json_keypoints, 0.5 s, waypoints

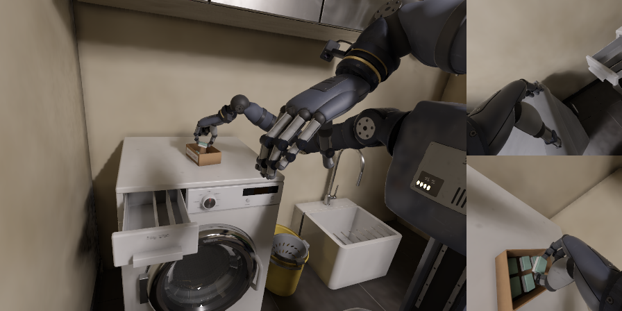R 461 -677 924, 6 -23 -97, 87 -47 17, 19, tips 16 24 124, 15 70 126, 7 45 62, -10 43 56, -22 42 51. L 481 -17 1102, 0 0 -100, -100 0 0, 96, tips 15 12 123, 21 -106 124, 4 -106 125, -13 -107 122, -28 -104 102. Camera 704 274 1230, -35 -87 -34, -94 34 9
{"right": {"points": [453.1, -648.8, 1040.7, 444.0, -667.6, 921.0, 477.6, -685.6, 927.5], "thumb": [15.8, 23.7, 124.2], "index": [15.4, 69.6, 125.5], "middle": [6.6, 45.3, 62.5], "ring": [-9.9, 42.9, 56.1], "little": [-21.9, 42.0, 50.9]}, "left": {"points": [481.5, -17.0, 1221.5, 423.5, -17.1, 1101.5, 539.5, -17.0, 1101.5], "thumb": [15.1, 12.0, 123.1], "index": [21.1, -105.7, 124.2], "middle": [4.0, -106.2, 125.3], "ring": [-12.5, -106.9, 121.6], "little": [-28.1, -104.4, 102.2]}}

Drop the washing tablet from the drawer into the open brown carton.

{"right": {"points": [454.2, -650.3, 1013.9, 444.5, -668.9, 894.0, 479.4, -687.6, 900.8], "thumb": [15.9, 22.1, 124.2], "index": [15.2, 71.4, 125.7], "middle": [6.6, 44.5, 63.0], "ring": [-10.2, 42.3, 56.0], "little": [-21.3, 41.6, 51.2]}, "left": {"points": [481.7, -17.0, 1221.5, 423.7, -17.1, 1101.5, 539.7, -17.0, 1101.5]}}
